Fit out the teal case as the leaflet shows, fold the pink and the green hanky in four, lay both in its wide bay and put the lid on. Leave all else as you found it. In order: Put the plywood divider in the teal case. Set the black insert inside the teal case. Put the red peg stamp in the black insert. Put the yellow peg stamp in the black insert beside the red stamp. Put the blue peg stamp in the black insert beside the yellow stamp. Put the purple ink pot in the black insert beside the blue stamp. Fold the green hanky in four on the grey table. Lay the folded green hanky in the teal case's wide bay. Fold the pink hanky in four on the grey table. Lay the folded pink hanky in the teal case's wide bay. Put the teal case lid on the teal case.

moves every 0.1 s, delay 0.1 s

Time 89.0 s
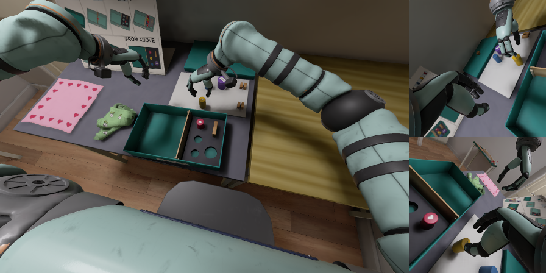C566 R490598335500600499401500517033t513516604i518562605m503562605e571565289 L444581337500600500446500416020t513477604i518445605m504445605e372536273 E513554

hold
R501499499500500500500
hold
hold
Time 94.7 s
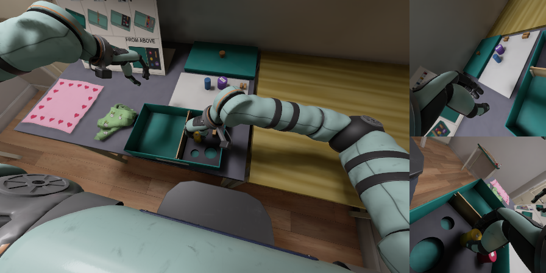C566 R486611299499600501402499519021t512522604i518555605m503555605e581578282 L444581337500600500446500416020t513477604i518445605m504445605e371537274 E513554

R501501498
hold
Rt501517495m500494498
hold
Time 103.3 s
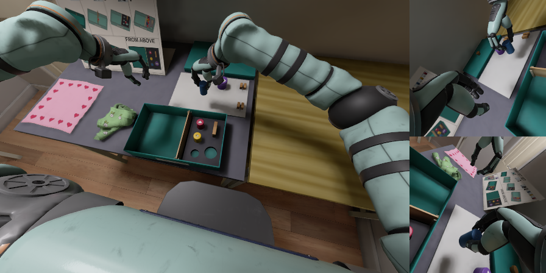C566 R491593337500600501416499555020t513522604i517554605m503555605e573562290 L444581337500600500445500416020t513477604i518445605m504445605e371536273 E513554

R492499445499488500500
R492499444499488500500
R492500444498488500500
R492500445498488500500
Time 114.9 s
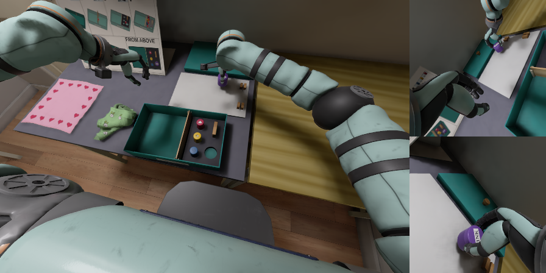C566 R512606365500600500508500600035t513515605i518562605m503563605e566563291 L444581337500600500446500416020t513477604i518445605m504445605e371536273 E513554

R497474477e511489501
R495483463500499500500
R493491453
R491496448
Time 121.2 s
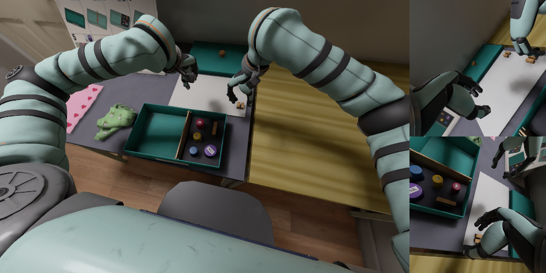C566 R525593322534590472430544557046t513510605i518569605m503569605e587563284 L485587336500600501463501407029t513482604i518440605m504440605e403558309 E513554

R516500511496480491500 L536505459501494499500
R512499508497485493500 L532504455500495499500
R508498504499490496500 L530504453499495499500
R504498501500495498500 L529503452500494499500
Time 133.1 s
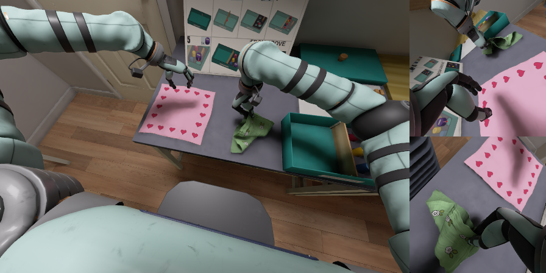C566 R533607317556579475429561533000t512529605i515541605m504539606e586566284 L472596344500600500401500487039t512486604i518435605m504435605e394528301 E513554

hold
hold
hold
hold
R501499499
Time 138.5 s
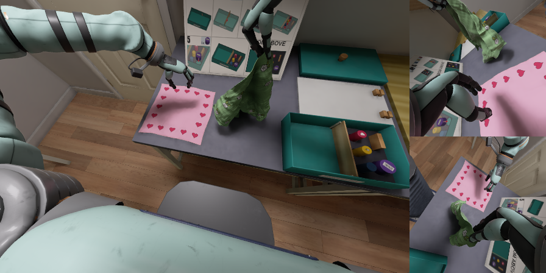C566 R529552324543585471429552548000t512535606i518543606m503540606e584527287 L472596344500600500401500487039t512486604i518435605m504435605e394528301 E513554

R497468509509507513500
R496483511512508514500
R495498512514509515500
R495511511513508515500
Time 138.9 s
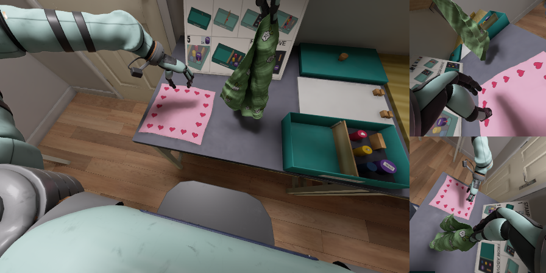C566 R527539328524595480427531561000t512535606i518542606m503540606e586524285 L472596344500600500401500487039t512486604i518435605m504435605e394528301 E513554

R496521509512507513500
R497527506510506510500e511544498
R498529504507504507500e507541497
R499524502505503505500e504531497
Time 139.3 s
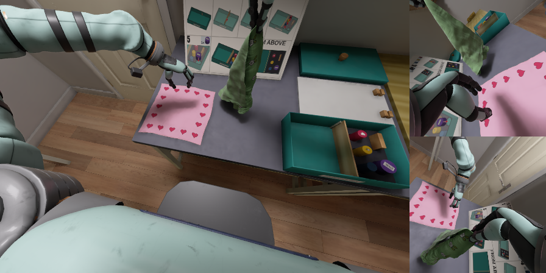C566 R524548333503600497431505572000t512535606i518542606m503540606e591541285 L472596343500600500401500487039t512486604i518435605m504435605e394528301 E513554

R499516500
R499508499501500501500
R500502499
hold
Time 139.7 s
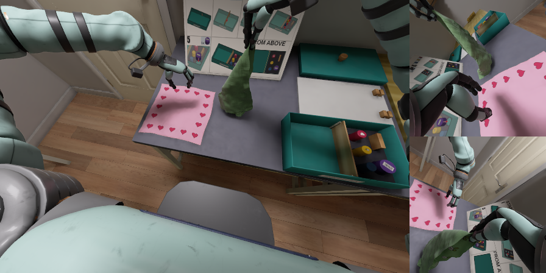C566 R523556335498600501433498574000t512535606i518542606m503540606e593550284 L472596344500600500401500487039t512486604i518435605m504435605e394528301 E513554

hold
hold
hold
hold
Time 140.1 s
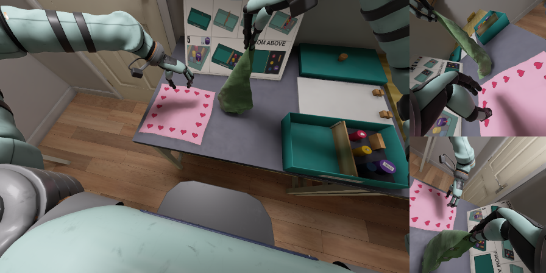C566 R523556335498600501432498574000t512535606i518542606m503540606e593550284 L472596344500600500401500487039t512486604i518435605m504435605e394528301 E513554

hold
hold
hold
hold
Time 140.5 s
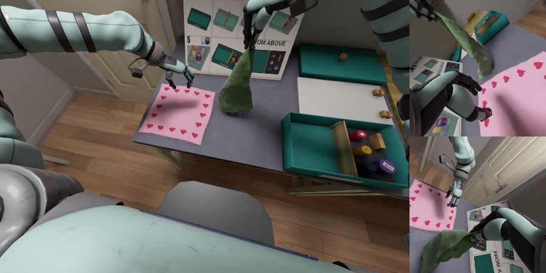C566 R523556335498600501432498574000t512535606i518542606m503540606e593550284 L472596344500600500401500487039t512486604i518435605m504435605e394528301 E513554

hold
hold
hold
hold
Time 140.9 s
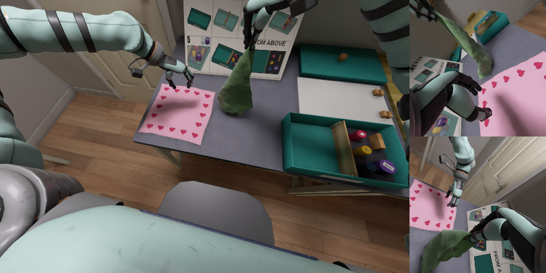C566 R523556335498600501432498574000t512535606i518542606m503540606e593550284 L472596344500600500401500487039t512486604i518435605m504435605e394528301 E513554

hold
hold
hold
hold
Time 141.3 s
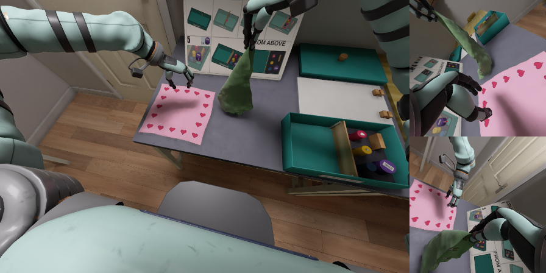C566 R523556335498600501432498574000t512535606i518542606m503540606e593550284 L472596344500600500401500487039t512486604i518435605m504435605e394528301 E513554

hold
hold
R501492499500502500500
R501484499500505500500
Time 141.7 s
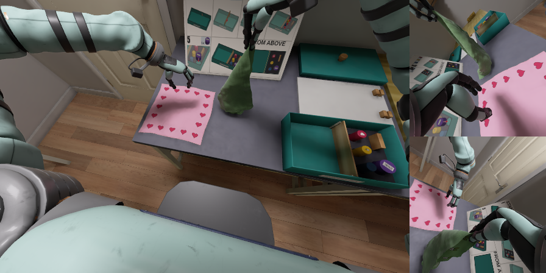C566 R523556335498600501432498574000t512535606i518542606m503540606e593550284 L472596344500600500401500487039t512486604i518435605m504435605e394528301 E513554

R501474500501509500500
R502466501501512500500
R502467502500516500500
R502473502500520500500
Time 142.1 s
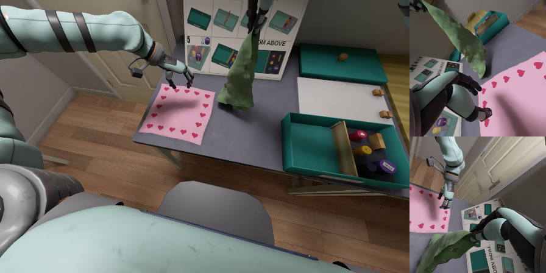C566 R523546336499600502442498582000t512535606i518542606m503539606e592540284 L472596344500600500401500487039t512486604i518435605m504435605e394528301 E513554

R503483502500523500500
R504490503500525500500e494481500
R504493503501526500500
R503496503501526500500
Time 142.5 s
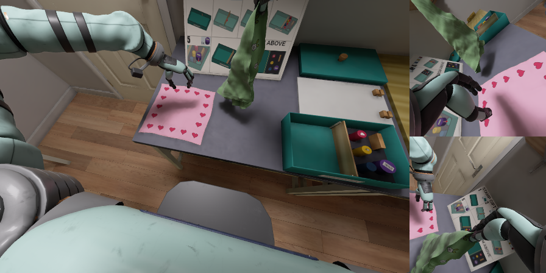C566 R525538337500600501473498596000t512535606i518543606m503539606e590528284 L472596344500600500401500487039t512486604i518435605m504435605e394528301 E513554

R503497503500525500500
R503497503500525500500
R503498503501526500500
R503499503501526500500
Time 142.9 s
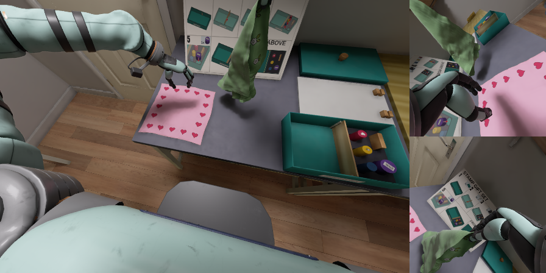C566 R526537339500600502512498599000t513535606i518543606m503539606e586518283 L472596343500600500401500487039t512486604i518435605m504435605e394528301 E513554

R504500503500525500500
R504501503500525500500
R503504503500525500500
R503507503501524500500e480493503
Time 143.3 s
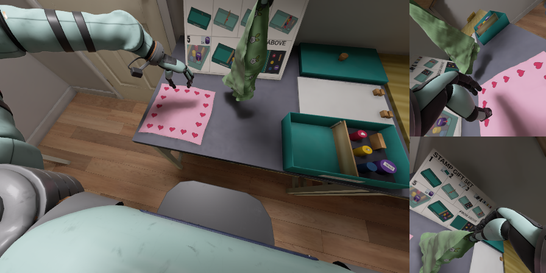C566 R527538341501600502549498587000t513535606i518543606m503538606e579508282 L472596343500600500401500487039t512486604i518435605m504435605e394528301 E513554

R503514502501520500500
R502521501500514500500
R502525500500509500500
R502526499500505500500
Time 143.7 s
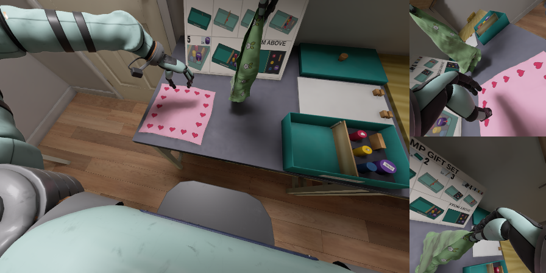C566 R528545343502600501573498568000t513535606i518543606m503538606e572506283 L472596344500600500401500487039t512486604i518435605m504435605e394528301 E513554

R501520498
R500512498
R501505498
hold
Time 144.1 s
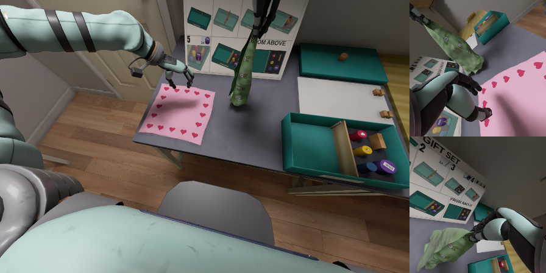C566 R528554343502600501576498565000t513535606i518543606m503538606e572509285 L472596343500600500401500487039t512486604i518435605m504435605e394528301 E513554

hold
hold
hold
hold
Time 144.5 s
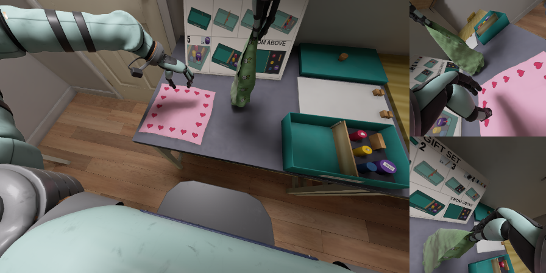C566 R528555343502600501576498565000t513535606i518543606m503538606e572510285 L472596344500600500401500487039t512486604i518435605m504435605e394528301 E513554

hold
hold
hold
hold
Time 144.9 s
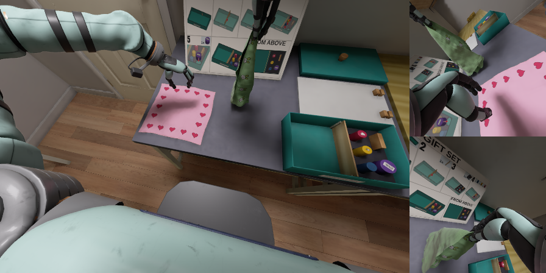C566 R528555343502600501576498565000t513535606i518543606m503538606e572510285 L472596344500600500401500487039t512486604i518435605m504435605e394528301 E513554

hold
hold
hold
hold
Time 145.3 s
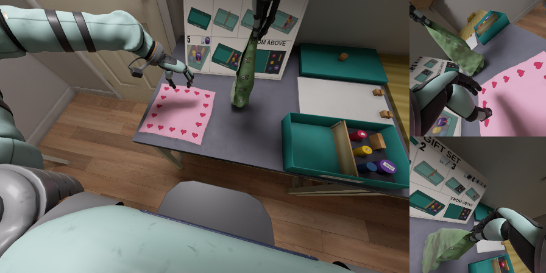C566 R528555343502600501576498565000t513535606i518543606m503538606e572510285 L472596344500600500401500487039t512486604i518435605m504435605e394528301 E513554

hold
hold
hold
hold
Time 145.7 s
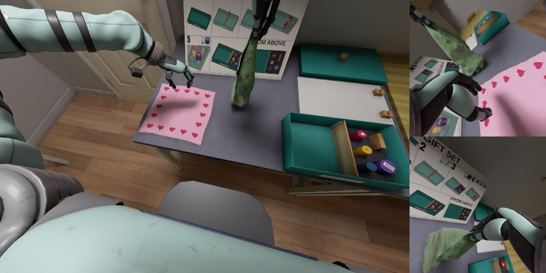C566 R528555343502600501576498565000t513535606i518543606m503538606e572510285 L472596344500600500401500487039t512486604i518435605m504435605e394528301 E513554

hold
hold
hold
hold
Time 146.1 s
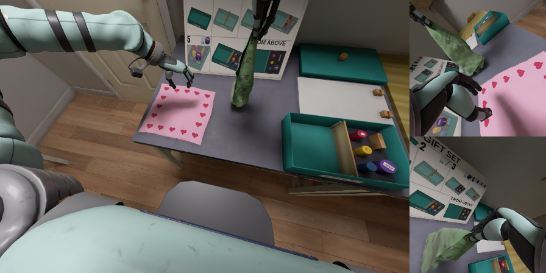C566 R528555343502600501576498565000t513535606i518543606m503538606e572510285 L472596344500600500401500487039t512486604i518435605m504435605e394528301 E513554

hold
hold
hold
L507499495503500501500t500499500i500501500m500501500
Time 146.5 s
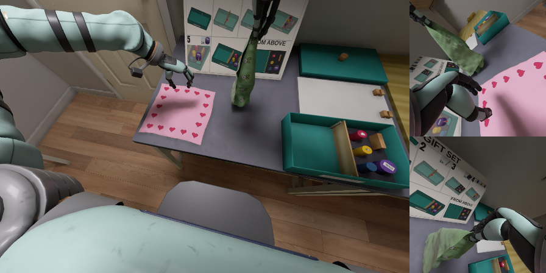C566 R528555343502600501576498565000t513535606i518543606m503538606e572510285 L472596344500600500401500487039t512486604i518435605m504435605e394528301 E513554

L514501492507501501500t500496500i499503500
L524503487511501502500t501485497i499510498m500505499e513490508
L533505482515501503500t500498500i500502500m500501500e523485512
L539505478518502502500t501488497i500508498m500505499
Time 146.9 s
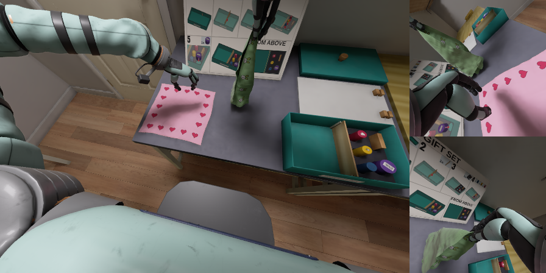C566 R528555343502600501576498565000t513535606i518543606m503538606e572510285 L478597341498600509401500488032t513482604i517439605m504436605e397525303 E513554

L542506476520504502500t500506502i500497501m500500501
R500498499 L542506477521504501500
L540506480522502500500
L537505483524502500500t500503500
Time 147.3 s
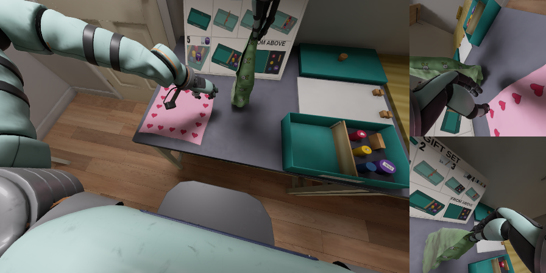C566 R528555343502600501576498565000t513535606i518543606m503538606e572510285 L495601332496593537400498493028t513480604i517440605m504438605e408526310 E513554

L535505486525502500500
L532505489525501500500
L528504492524501501500
L522504497522501501500
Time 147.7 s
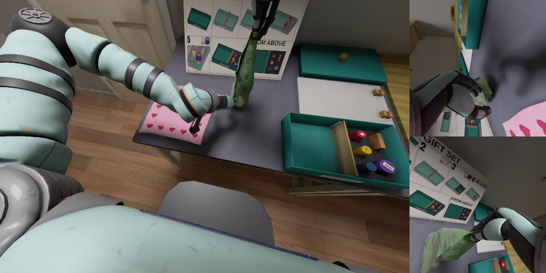C566 R528555343502600501576498565000t513535606i518543606m503538606e572510285 L511603327497574567400500496032t513483604i517438605m504438606e424541318 E513554

L516504502518501500500e523520502
L510503507511501500500
L505501511505501500500
L501501512502500500500
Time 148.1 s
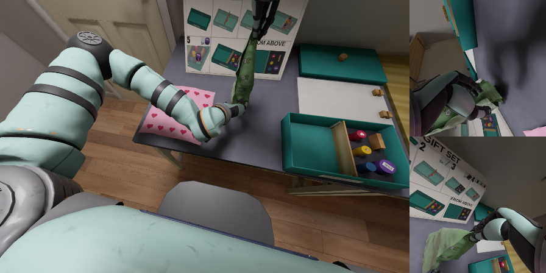C566 R528555343502600501576498565000t513536606i518543606m503538606e572510285 L518605328498555584400500497032t513483604i517438605m504438606e435550320 E513554

L499500512
L500500509
L500499505
L500499502
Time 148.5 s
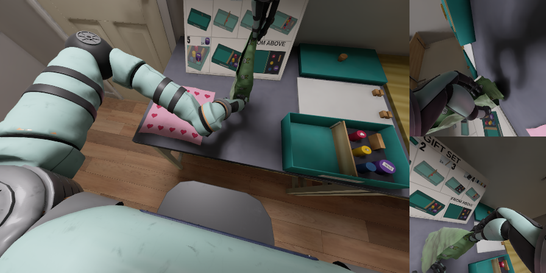C566 R528555343502600501576498565000t513536606i518543606m503538606e572510285 L519606334498553585400500497032t513483604i517438605m504438606e434549320 E513554

L500498500
hold
hold
hold
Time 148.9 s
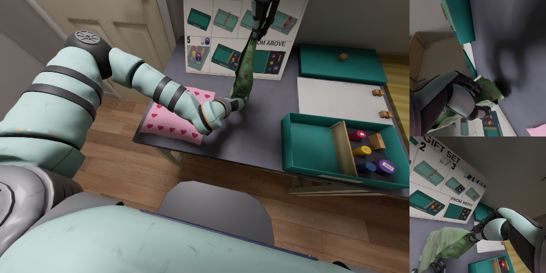C566 R528555343502600501576498565000t513536606i518543606m503538606e572510285 L519606334498553585400500497032t513483604i517438605m504438606e434549320 E513554

hold
hold
hold
hold
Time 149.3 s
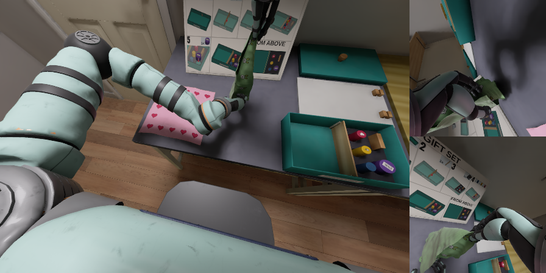C566 R528555343502600501576498565000t513536606i518543606m503538606e572510285 L519606334498553585400500497032t513483604i517438605m504438606e434549320 E513554

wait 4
L499499500500502500500
L497499502500503500500
L494499503500505500500
L493499504500506500500
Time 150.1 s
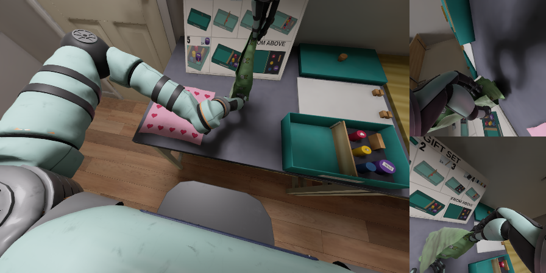C566 R528555343502600501576498565000t513536606i518543606m503538606e572510285 L518606335500553585400500500032t513483604i517438605m504438606e432548319 E513554

L494498504501505500500
L496499502500504500500
hold
hold
